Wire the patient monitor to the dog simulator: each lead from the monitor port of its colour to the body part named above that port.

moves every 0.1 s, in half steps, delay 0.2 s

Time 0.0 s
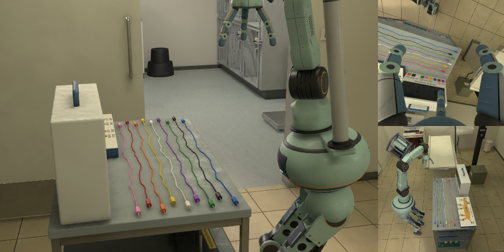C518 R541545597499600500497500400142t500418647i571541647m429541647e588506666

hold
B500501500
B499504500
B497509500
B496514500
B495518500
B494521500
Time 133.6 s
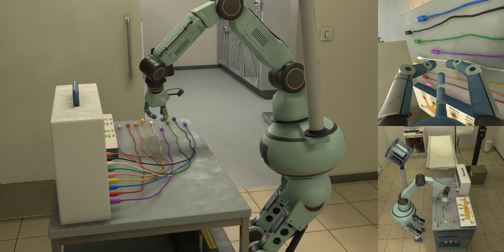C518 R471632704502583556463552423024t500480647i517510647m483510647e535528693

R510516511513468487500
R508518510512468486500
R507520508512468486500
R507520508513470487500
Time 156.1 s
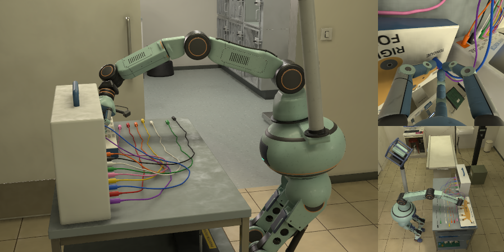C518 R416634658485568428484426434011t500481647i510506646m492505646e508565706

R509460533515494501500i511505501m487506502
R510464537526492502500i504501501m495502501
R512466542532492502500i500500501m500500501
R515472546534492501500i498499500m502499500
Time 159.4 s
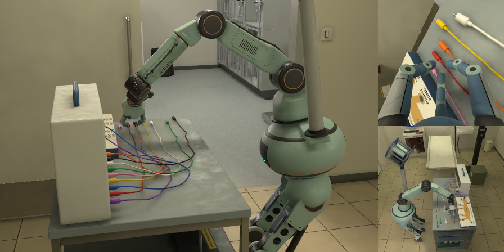C518 R439642724478572566523569432024t500480647i517510646m483510647e519544697

R493510523500484500500
R490512527500482500500
R491516524500484500500
R492520520500488500500
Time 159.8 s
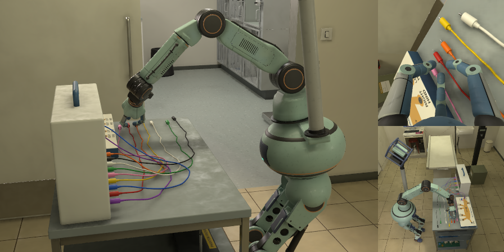C518 R437644727472572564529569434024t500480647i517510646m483510647e520543699

R494520515
R496516508
R499510503
R501508502
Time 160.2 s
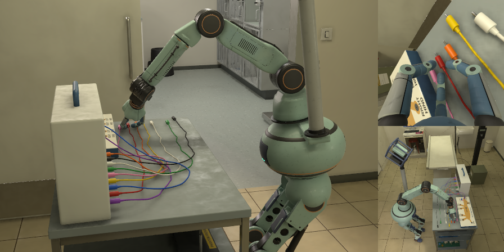C518 R436648731468572562534569436022t500480647i516509646m483509646e519544701

Ri501502501m499503501
Ri501503502
Rm499504502
Ri502504502m499505502
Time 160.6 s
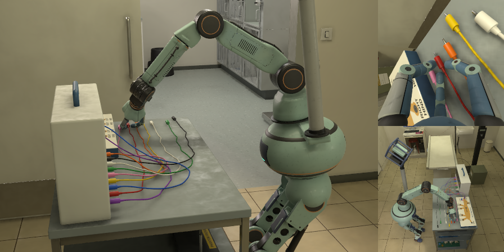C518 R436648731468572561534569436021t500480647i516507645m484507646e519545701

R499506503i502505502
Rm499506502
Ri502506502m498506502
R499506503500500500500i497500501m503501501
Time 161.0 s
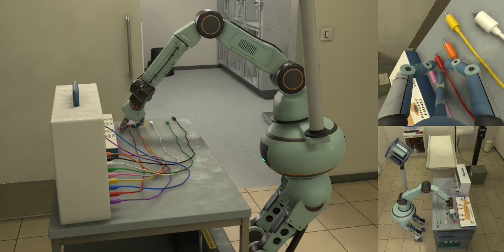C518 R436648731468572561534569436021t500480647i516508646m484508646e519545701

Ri483492494m517492494
hold
Ri488494495m512495495
Ri493499498m509500497
Rm509502497
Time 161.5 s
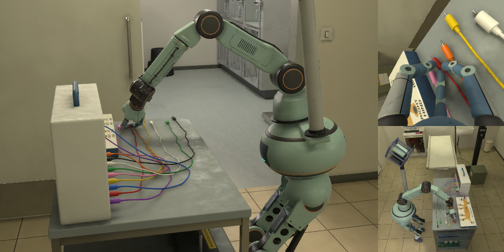C518 R435649731468572561534569436009t500480647i509502645m491502645e518545701

hold
hold
hold
Ri493499497
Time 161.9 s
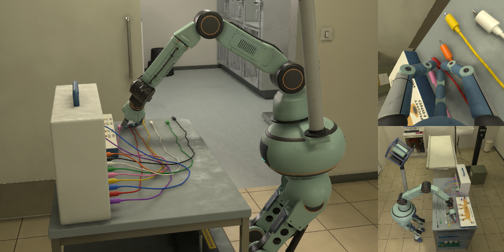C518 R435649731468572561534569436009t500481647i509502646m492504645e518545701

R500502500
hold
hold
hold
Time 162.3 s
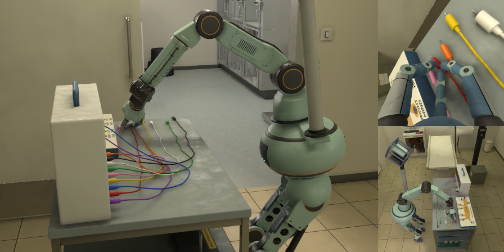C518 R435649731468572561534569436009t500481647i509502646m492504645e518545701

hold
R501484497497500499500
R503466497493502498500
R503456497485506499500
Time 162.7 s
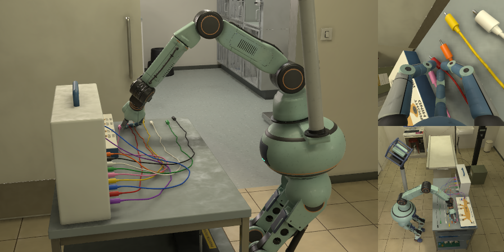C518 R436649731468572561534569436009t500481647i509502646m492504645e519544701

R503454495479510499500
R501472497485506499500
hold
R500500500499500498500
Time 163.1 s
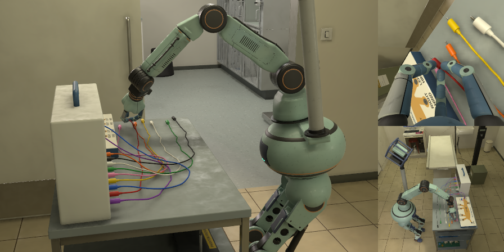C518 R436640730471579554531561427009t500481647i509502646m492504645e523538704

hold
R500500500
R499498498498500501500
R498492492494502500500
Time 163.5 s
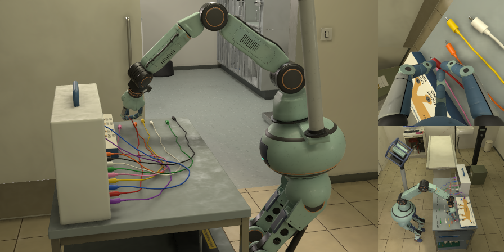C518 R436640730472580553532560427009t500481647i509502646m492504645e523538704

R493486485487506498500
R490478476478510497500
R487472468471512495500
R489468466467512494500
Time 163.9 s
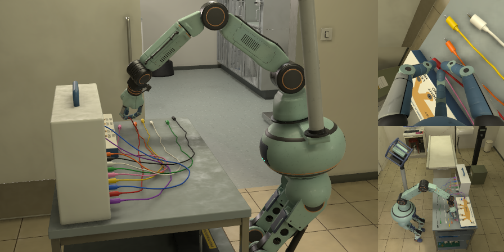C518 R435638728474584548530554422009t500481647i509502646m492504645e524537704

R486468465465512495500
R486468465465512495500
R487468466465512495500
R487470468465512495500
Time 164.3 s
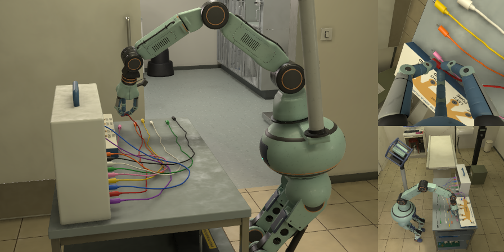C518 R433631719481594528523532408009t500481647i509502646m492504645e524537707

R489472466465512495500
R489476466467512494500
R487476466465514495500
R486480465465514495500
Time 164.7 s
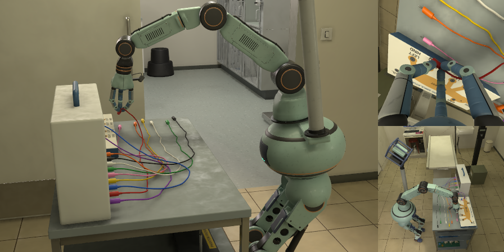C518 R430624711486599504515506401009t500481647i509502646m492504645e522539710

R488484464465512495500
R488488462465512495500
R485492461465512495500
R485494461465514497500
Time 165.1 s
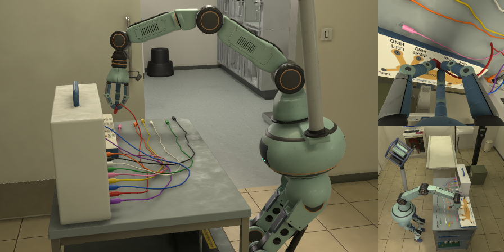C518 R428620702489597479505479402009t500481647i509502646m492504645e519543713

R486498458465514495500
R486500456465512495500
R486504456465512495500
R486504456465514495500
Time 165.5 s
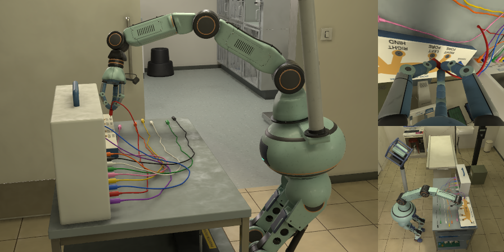C518 R425619692489589455495455411009t500481647i509502646m492504645e516549715

R486508456465514495500
R487518460467512496500
R489530468470510497500
R494536481478508497500
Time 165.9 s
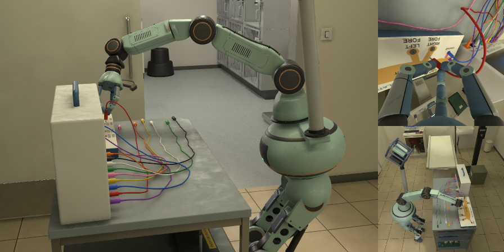C518 R421620682487575435485434426009t500481647i509502646m492505645e513554716

R498534492489504497500
R501520496
hold
hold
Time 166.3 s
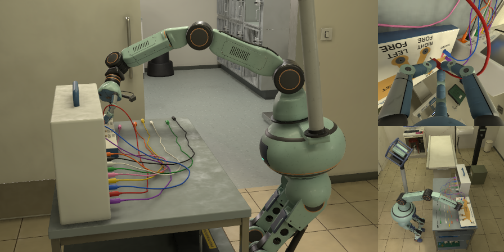C518 R420627678485566426480425437009t500481647i509502646m492505645e511558717

hold
hold
R500502500501504497500
R501506502500508494500
R501506502501508491500
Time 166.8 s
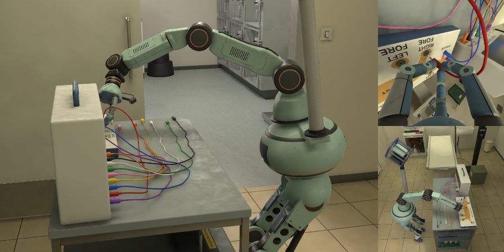C518 R420627678485566426480425437009t500481647i509502646m492505645e511558717

R500506500501506491500
R500508500501506491500
R502508499502508493500
R502508499501506496500
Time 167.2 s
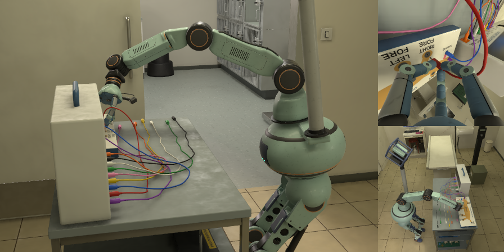C518 R420629678485567428472427438009t500481647i509502646m492505645e511558716

R500510500
R499514503
R499512503
R501514502
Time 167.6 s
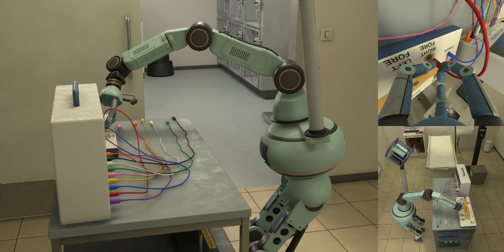C518 R420631678485568428468428438009t500481647i509502646m492505645e511558716

R501516502
R501518504
R501518502
R501520502
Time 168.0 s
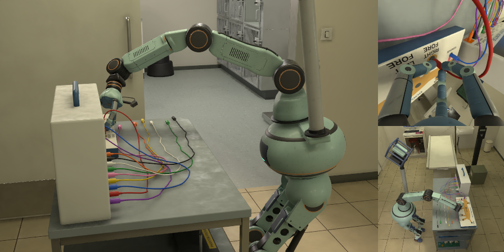C518 R420633679484568428468428439011t500481647i510504646m493507645e510559717

R501524502i492496496m507495496
R500526500i491494495m506494496
R500528500m506492496
R500526500i491494496m506493496
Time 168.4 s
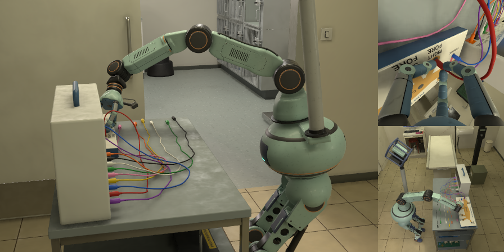C518 R421635680484568428468427439014t500481647i511508647m494511645e510560717

R501518502i491493496
R501518502
R501514502
R499500496
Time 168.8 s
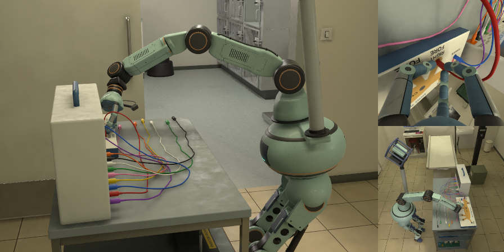C518 R421636680484567428468427439017t500481647i511510647m494513646e510561717

R497486490
R498486492
Ri493499497m509497496
Ri494502498m509499496
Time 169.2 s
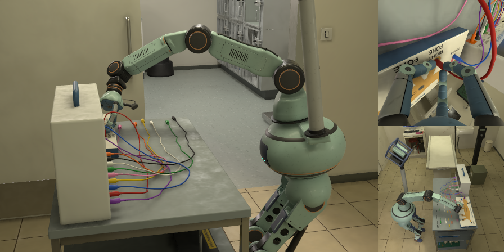C518 R420634679485568428468428439009t500480647i509504646m494507645e510560717

Rm510498496
Ri493502498
hold
R501500497i492501497
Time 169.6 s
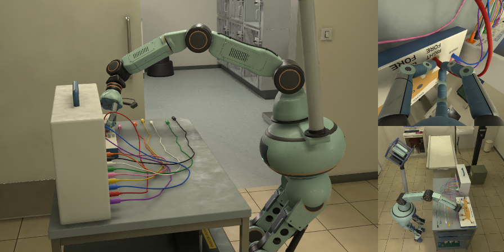C518 R420634679485568428468428438008t500481647i509503646m496506645e510560717

hold
R502498499i494500498m507498497
R502488508502498499500i498500499m502500499
R504474518506496500500t500499500i501501500m499501500
R505468522516490505500t500496500i503502500m497502500
R506472523526484508500t500498500i508505500m490504501
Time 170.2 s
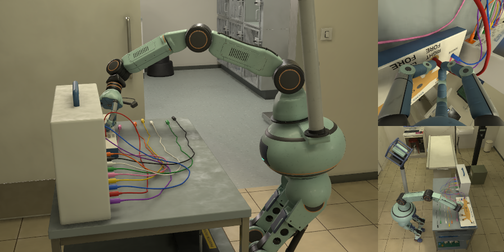C518 R421632680486569429468429437008t500481647i509503646m496506645e511558717

R506478523530482507500t500501500i507505500m490503501
R506478525530482509500i505505500m491502501
R509484527530482509500
R511488526532482508500m497500501
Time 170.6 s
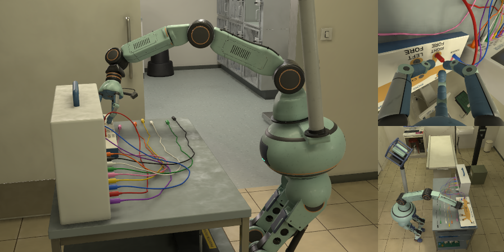C518 R422626686489581442480441422019t500479647i515507646m488509646e513553715

R513492525534482508500
R513494525532482508500
R513496527532482508500
R513500527532482508500
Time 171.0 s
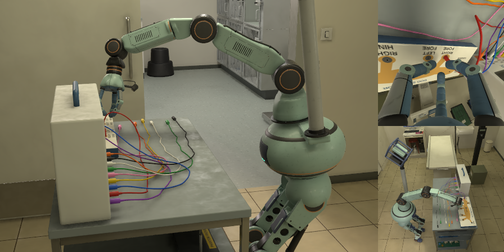C518 R424624692490592461495461408022t500480647i516509646m484509647e516548712

R513502525534482508500
R512504523534482508500
R512506523532482508500
R514508523532482508500
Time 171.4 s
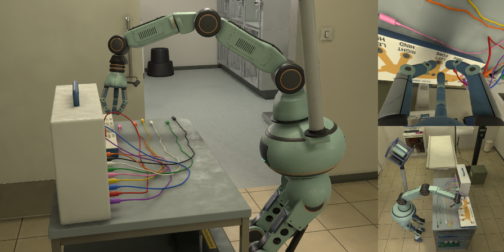C518 R427625700487598486511488401022t500480647i516510646m483509647e520542709

R514508525532482508500
R512510523532482508500
R512512523532482508500
R512514523532482508500
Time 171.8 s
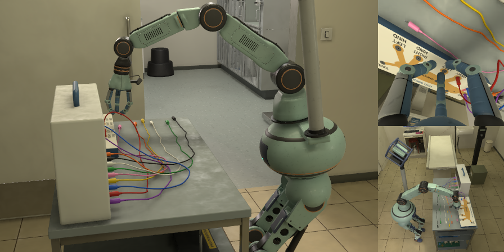C518 R430626705482598505523509403022t500480647i516510646m483509647e524537706

R512514523532482508500
R514516523532482508500
R514520523532482508500
R509522522532482508500
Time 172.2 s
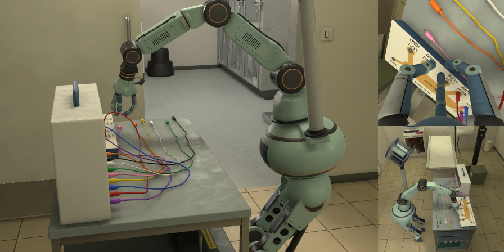C518 R432629711474593525535533412022t500480647i516510646m483509647e527534703

R507526523534482508500
R506530519532482508500
R505532515530482509500
R502532512528484508500
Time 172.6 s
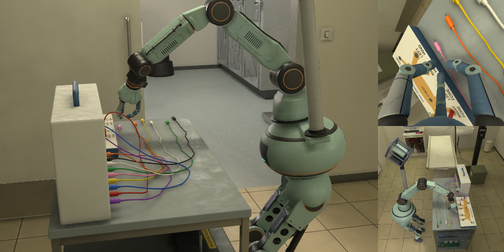C518 R434634716464583543543556429022t500480647i516510646m483509647e527534701

R499532509521490506500
R498532507511494503500
R499520504
R499506503
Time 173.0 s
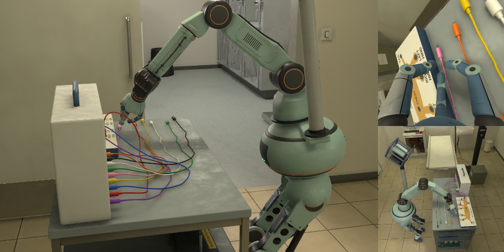C518 R434642719455572552547569445022t500480647i516510646m483509647e524537698

hold
hold
hold
R489506512501496502500t500499500i502501501m498501500
R476514525501492502500
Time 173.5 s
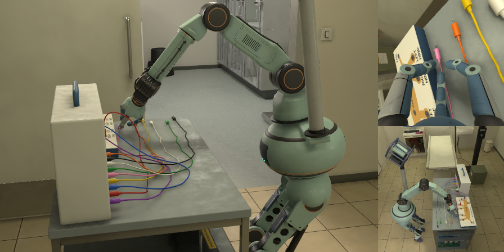C518 R434642719455572552547569445022t500480647i516510646m483509647e524538698

R471520528500492500500
R475522525500492500500t500499500i501500500
R483522518500494500500
R492520509
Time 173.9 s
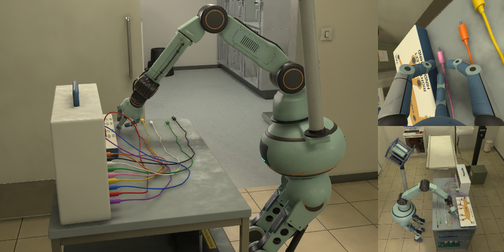C518 R429646724452572550550570448025t500480647i518510647m482510647e521542702

R497512503
R499508503i500502501
Ri501504501m499504501
hold
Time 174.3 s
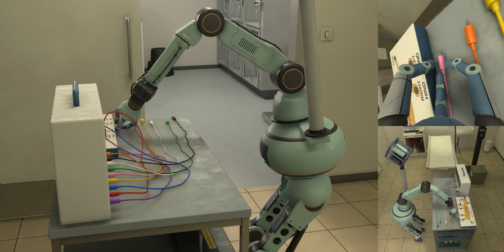C518 R427648725451572549550570449023t500479647i518507646m482507646e519543702

Ri490497501m511497501
Ri483494495m516494496
Ri485494495
Ri491499497m508500497
Rm507503498
